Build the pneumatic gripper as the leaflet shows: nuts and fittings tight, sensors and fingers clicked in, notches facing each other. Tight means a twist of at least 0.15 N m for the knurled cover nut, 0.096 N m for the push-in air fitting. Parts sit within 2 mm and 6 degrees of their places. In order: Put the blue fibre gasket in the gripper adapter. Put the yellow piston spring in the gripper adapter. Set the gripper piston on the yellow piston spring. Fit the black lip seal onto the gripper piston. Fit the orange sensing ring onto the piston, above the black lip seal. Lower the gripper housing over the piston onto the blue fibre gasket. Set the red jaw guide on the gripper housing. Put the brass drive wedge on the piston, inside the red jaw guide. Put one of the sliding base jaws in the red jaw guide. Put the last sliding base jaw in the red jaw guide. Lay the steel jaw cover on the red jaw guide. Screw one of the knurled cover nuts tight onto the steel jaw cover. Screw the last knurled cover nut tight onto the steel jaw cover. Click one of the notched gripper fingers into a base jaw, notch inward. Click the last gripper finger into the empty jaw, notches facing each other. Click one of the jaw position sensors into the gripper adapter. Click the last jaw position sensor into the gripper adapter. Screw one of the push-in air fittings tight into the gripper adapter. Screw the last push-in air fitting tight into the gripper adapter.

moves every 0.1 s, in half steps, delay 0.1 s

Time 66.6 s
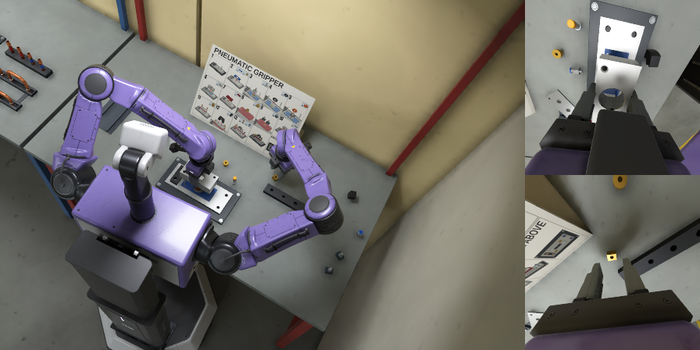C562 R565869442500600500555500417038e581781366 L494855426500600500450500413056e422764448

hold
hold
hold
L498498500
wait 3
L498514498
L498534498
L498550498
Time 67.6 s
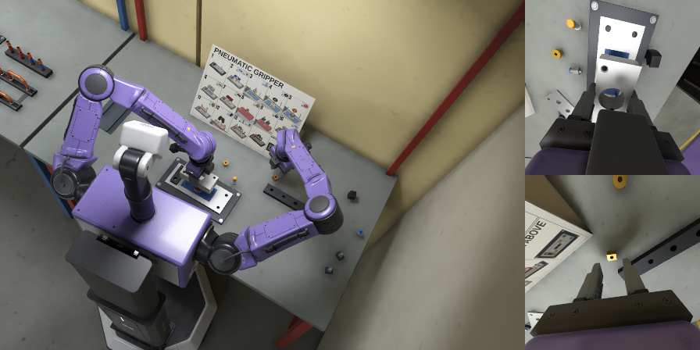C562 R565869442500600500555500417038e581781366 L494857426500600500450500413056e422764448

L500554500e524524513
L500550500e522524511
L500542500
L498536500
L498532498
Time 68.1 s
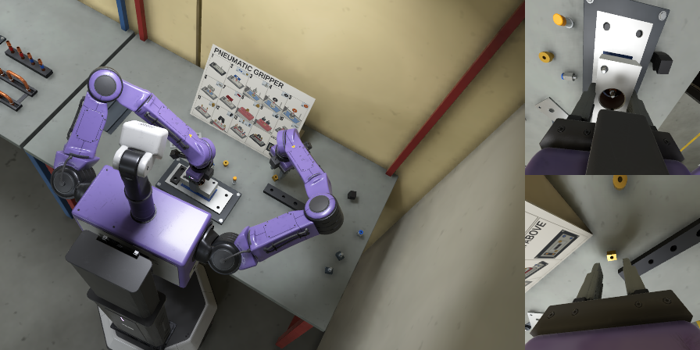C562 R565869442500600500555500417038e581781366 L494867426500600500450500413056e427768450

L498528500
L498522500
L500514500
hold
hold
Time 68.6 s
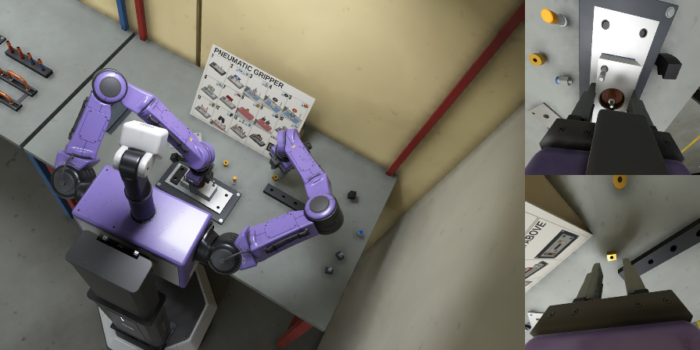C562 R565869442500600500555500417038e581781366 L494872426500600500450500413056e429770451

hold
R500518500500502500500 L498502500500500500510
R500536502500504500500 L498502500500500500509
R498552502500506500500
R498558502 L500498500
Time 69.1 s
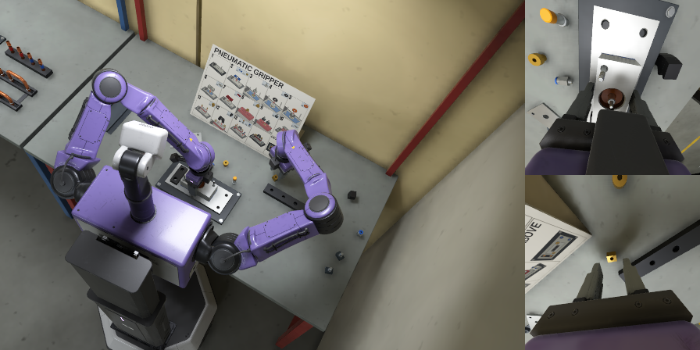C562 R565872442500600500555500416038e581782367 L494872425500600500450500413065e429770451

R498552500 L500480500
R500540500 L500456500
R500524500502502500500 L500420500500498500500e466470490
L498396500500496500509e456462485
L492390503500484500500e449456478
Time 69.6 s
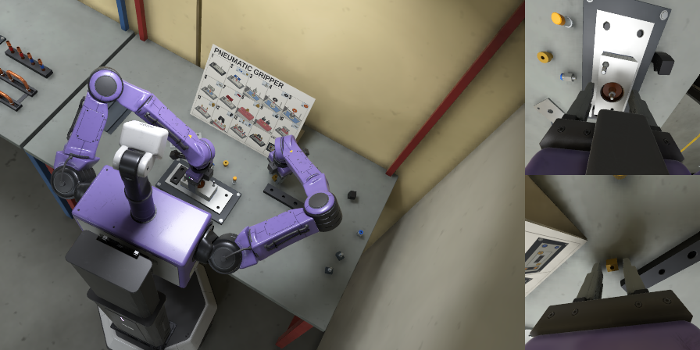C562 R565880442500600500553500415038e581785370 L494865426500600500451500413065e427768450

R500502498500500500462 L483400508500470502500e446454475
R500500498 L464428521500456502500
L442458534498442502500
L414486553500424500500
R498496502 L393506564500406500500e396474479
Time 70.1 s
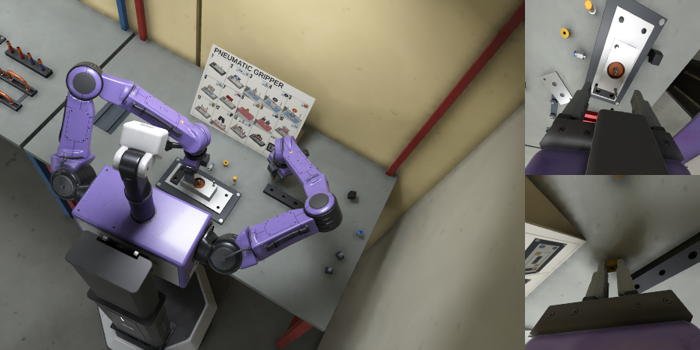C562 R565880442500600500553500415019e582786370 L489850429500600500473500404074e416760446

R498486502 L380522572500392500500
R498470500 L374536575500382500500
R500450500 L374548575500376500500
R500436500 L376556572500376502500e427486469
R500434498 L382560570500382502500
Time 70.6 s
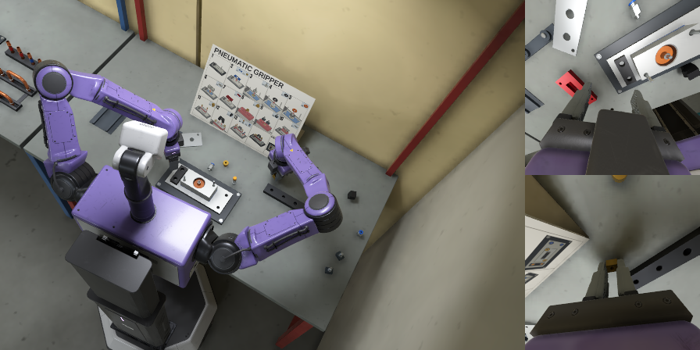C562 R565876442500600500553500415019e581784369 L466855443500600500543500410074e397755441

R500440500 L388562567500394502500
R500460500 L399556559500412502500
L412550552500432502500
L431538541502452502500e477504495
L449528531502470502500e482506498
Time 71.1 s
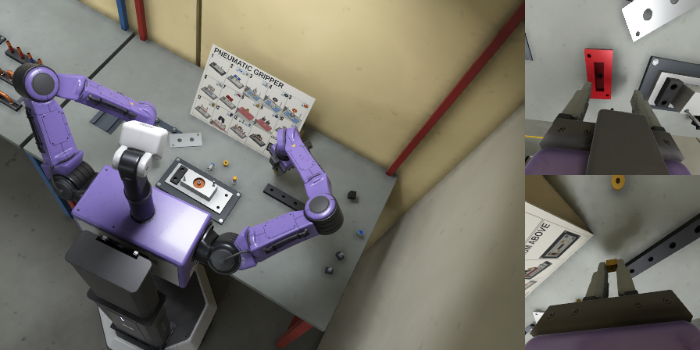C562 R565867442500600500553500415019e581781366 L447866454500600499588500452074e388754437

L468518518e488504500
hold
L492504503500496500500
L498502500500498500500
hold
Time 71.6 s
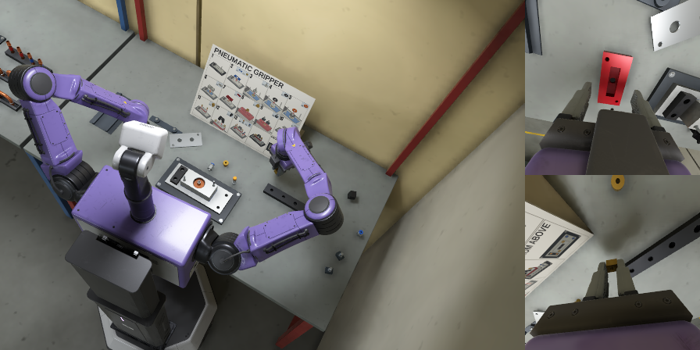C562 R565867442500600500553500415019e581780366 L442869457500600500592500461074e385755437

L500500500
L500502500
L500518500
L500538500
L500558500
L502566502
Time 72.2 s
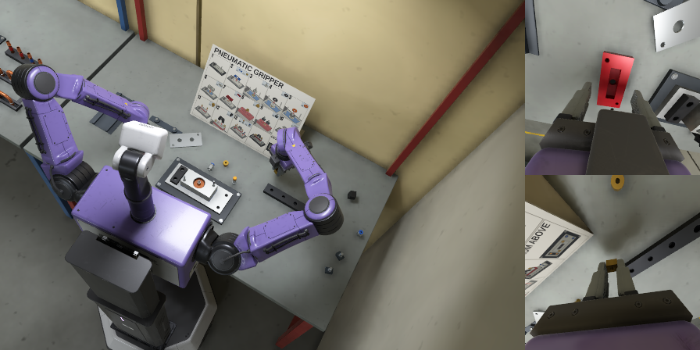C562 R565867442500600500553500415019e581780366 L442872457500600500592500461074e387756438

L502558500e543516533
L500544500e532514526
L500526500e516510516
hold
hold
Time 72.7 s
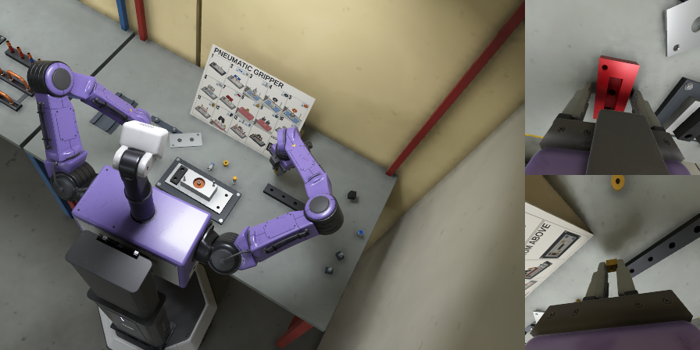C562 R565867442500600500553500415019e581780366 L442881457500600500592500461074e394758444

L500502500502500500460
L500500500500500500460
L500500498500500500460
L500500500500500500490
L500498500500500500490
L500486500500500500490
L500470500
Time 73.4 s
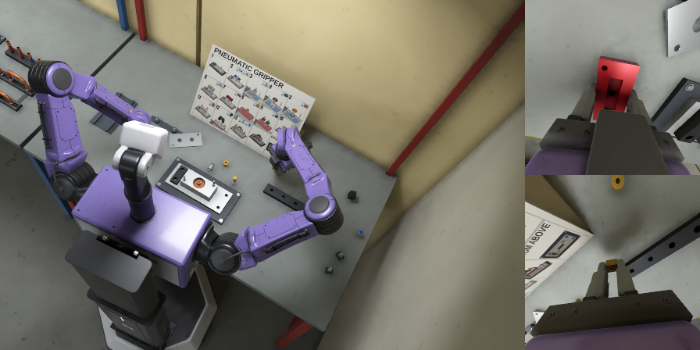C562 R565867442500600500553500415019e581780366 L442882457500600500592500461055e395758444

L500448500
L500434498
L500430498e451484462
L500440498e458488469
L500458500e471494479
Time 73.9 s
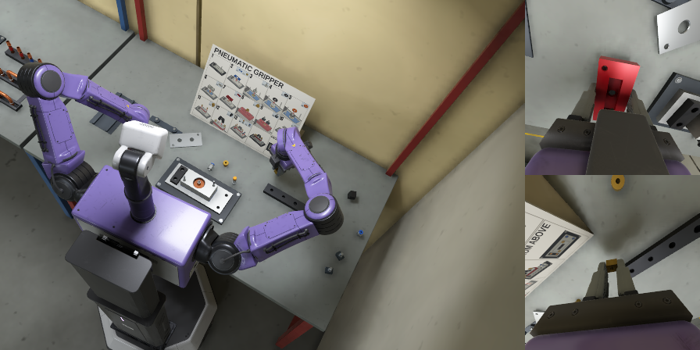C562 R565867442500600500553500415019e581780366 L442873457500600500592500461055e389756439

Le485496490
hold
hold
hold
hold
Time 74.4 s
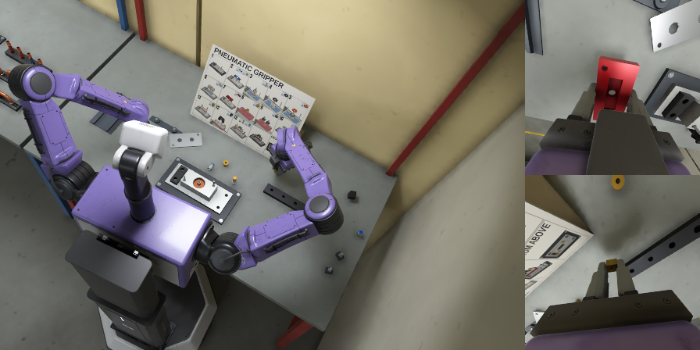C562 R565867442500600500553500415019e581780366 L442868457500600500592500461055e385755437

L513490490500508500500
L528478482500520500500
L552462467500542500500
L575448454500564500500e515500506
L591436442500588500500e522504513
L603432436500604500500e529508522
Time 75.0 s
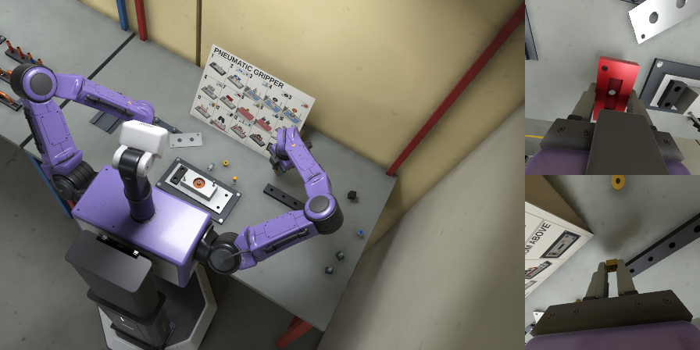C562 R565867442500600500553500415019e581780366 L448864454500600500584500446055e387754437

L606434434500616500500e542512529
L610442431500620500500e557514533
L614456429498622498500e573518537
L618472426498622498500e592524541
L618492426498616498500e606528539
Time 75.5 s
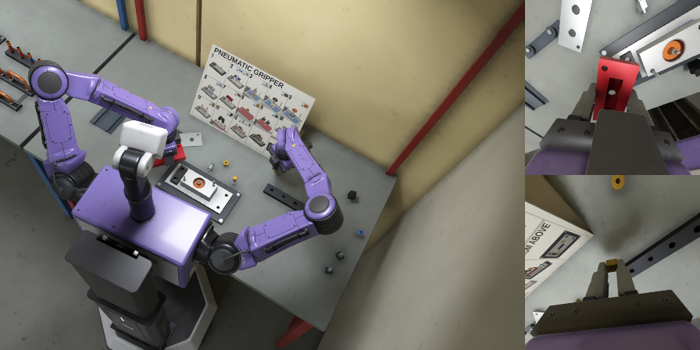C562 R565867442500600500553500415019e581780366 L468852442499600501527501404055e395756441

L612506429498604498500e611532534
L601514435498586498500e606534525
L586516445500568498500e593532516
L567514457500548498500
L550512467500530498500
